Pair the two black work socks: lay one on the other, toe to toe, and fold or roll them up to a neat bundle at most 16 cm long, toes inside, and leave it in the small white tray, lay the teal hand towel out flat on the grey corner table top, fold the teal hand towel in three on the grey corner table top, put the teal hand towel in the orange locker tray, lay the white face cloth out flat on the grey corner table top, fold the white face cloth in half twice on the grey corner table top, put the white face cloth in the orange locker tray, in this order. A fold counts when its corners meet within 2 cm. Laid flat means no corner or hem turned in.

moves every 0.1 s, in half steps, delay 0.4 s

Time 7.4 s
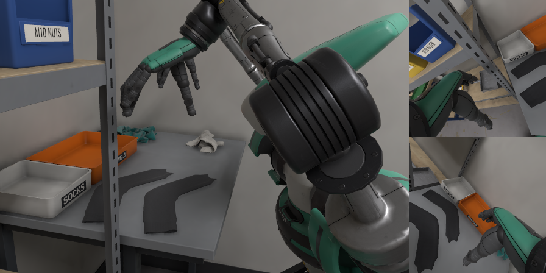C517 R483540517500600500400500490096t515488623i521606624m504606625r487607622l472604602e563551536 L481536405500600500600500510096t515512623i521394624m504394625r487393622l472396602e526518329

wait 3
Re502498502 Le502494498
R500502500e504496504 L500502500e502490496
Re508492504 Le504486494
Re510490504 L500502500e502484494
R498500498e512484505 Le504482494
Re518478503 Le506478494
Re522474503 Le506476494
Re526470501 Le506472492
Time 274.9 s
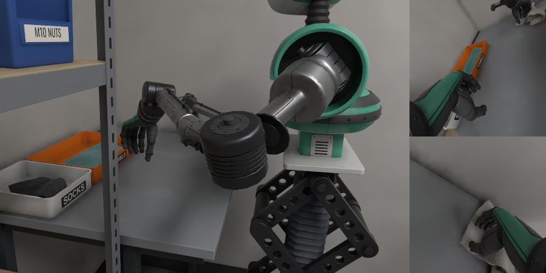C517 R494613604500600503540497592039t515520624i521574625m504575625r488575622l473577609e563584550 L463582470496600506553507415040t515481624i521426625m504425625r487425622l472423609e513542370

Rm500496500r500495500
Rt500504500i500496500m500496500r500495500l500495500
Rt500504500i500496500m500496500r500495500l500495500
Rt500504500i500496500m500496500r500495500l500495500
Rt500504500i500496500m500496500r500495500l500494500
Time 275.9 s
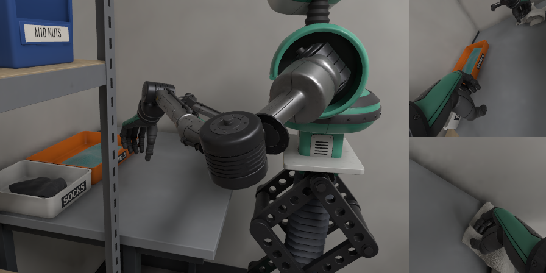C517 R494613604500600503540497592020t514527624i521563625m504562625r488559622l472561610e563584550 L463582470496600506553507415040t515481624i521426625m504425625r487425622l472423609e513542370

Rt500506500i500495500m500495500r500494500l500494500
Rt500507500i500495500m500495500
Rt500508499i500494500m500495500
Rt500503499i500493499m500494500
Rm500494500
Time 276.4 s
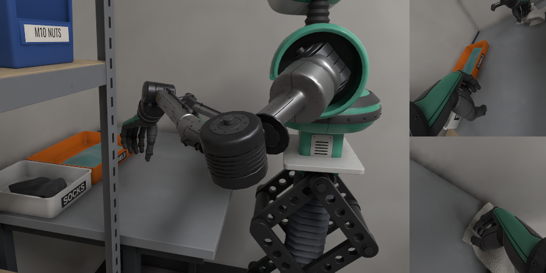C517 R494613604500600503540497592008t515533625i521557626m504555625r488549622l472551610e563584550 L463582470496600506553507415040t515481624i521426625m504425625r487425622l472423609e513542370

Rt501513497i500494498m501497498
Rt503528490i499487495m501495496
Rt505540482i498481491m501491494
Rt505541478i497478489m501489493
hold
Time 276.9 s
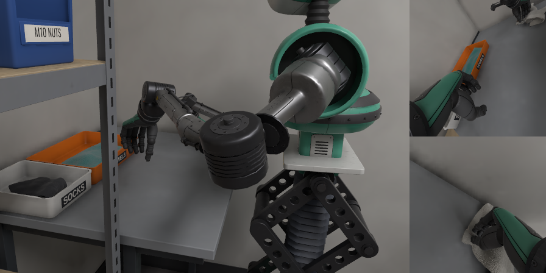C517 R494613605500600504540497592004t515533625i521552626m504550627r488547622l472549610e563584550 L463582470496600506553507415040t515481624i521426625m504425625r487425622l472423609e513542370

hold
Rm500488494
R500492498500494498500t504539479 L500500500
R500462496500480500500 L504500496
R498434496500468500500 L506500492
R498418494500464500500 L508498490
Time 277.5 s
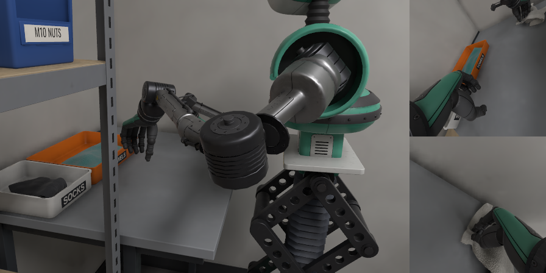C517 R494613604501600504540497592000t516538625i522552626m506553626r488547622l472549610e563584550 L463582470496600506553507415040t515481624i521426625m504425625r487425622l472423609e513542370

R500418492500464500500 L508500490
R498424490498464500500e515492529 L506500492
R498434492500462500500 L506500492
R498448492500460502500 L504500494500502500500
R500458492500460502500 L504500494498504500500
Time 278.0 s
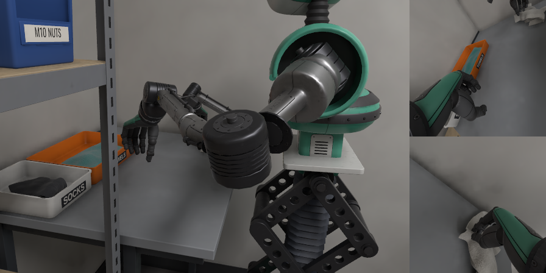C517 R494600603500600504519496598000t516539625i522552626m506553626r488547622l472549610e566584553 L464582469496600506553507415040t515481624i521426625m504425625r487425622l472423609e514541369

R500460490502462502500t504539479m499487493 L504500494
R500460490502460504500 L504500494500502498500
R500460490502460504500 L502500494500502498500
R499460488502460502500i496476489m503489495 L502500494
R499460488502460502500 L504500494500502500500
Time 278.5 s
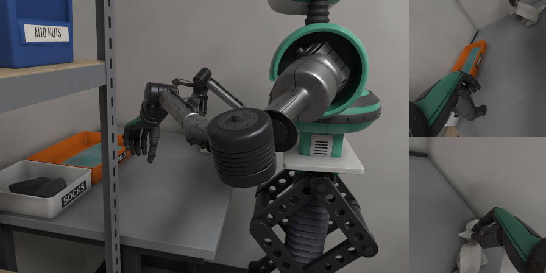C517 R494585600499600505485495599000t516539625i522552626m505552626r488547622l472549610e570582559 L465582467496600506551507415040t515481624i521426625m504425625r487425622l472423609e516540367

R499462488500460502500t504538479 L504500494500502500500
R501462488500460504500t504539479i496475488 L502500494500502500500
R501460488502460504500 L502500494498502500500
R501460488502460502500m503490495 L504502494498504500500
R501460488502460502500 L504500494
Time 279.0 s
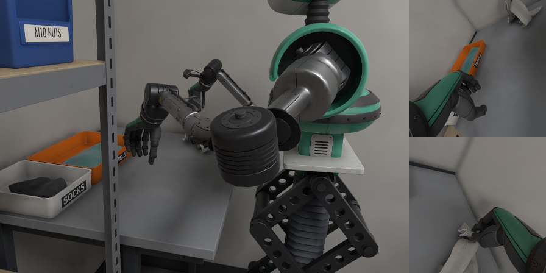C517 R493574597494600506448492585000t516540625i522552626m502549625r488547622l472549610e576581563 L466582465497600506550506414040t515481624i521426625m504425625r487425622l472423609e517539365

R498460490500460502500 L504500494
R499460488500460504500 L502500494500502500500
R499462488502460504500 L502502494
R499462486502460504500 L502502494500502498500
R499462486502460502500t504539479 L504500494500502498500
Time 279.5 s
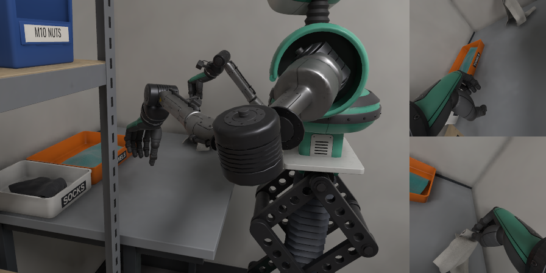C517 R493564593491599505422490562000t516541625i522553626m502549625r488547622l472549610e577579567 L467582464497600505548506413040t515481624i521426625m504425625r487425622l472423609e518538364

R497464484500460502500 L504500494
R497466482502460502500 L504500494500504500500
R497468478502460502500t504539478m503489494e495480526 L504500494
R495466474502460502500e508468540 L502500494498502500500
R493462468500460504500e514458551 L504500492498504500500
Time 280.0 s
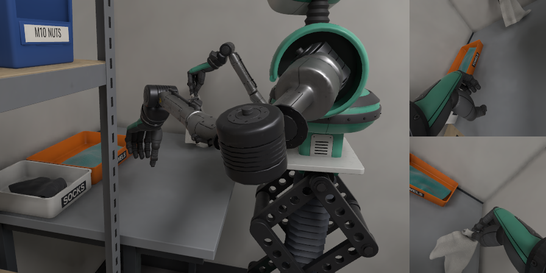C517 R493556590488599504407487534000t516541625i522553626m502548625r488547622l472549610e575576571 L468583462498600505547505412040t515481624i521426625m504425625r487425622l472423609e518537364

R492458458498460504500e504458546 L506500490
R488458445498460504500e496458542 L509502488500504500500
R485460437498460502500e485462531 L507500488500506500500
R485466431498458502500e471470519 L507500488500506500500
R483468429498458502500 L507500486500506500500
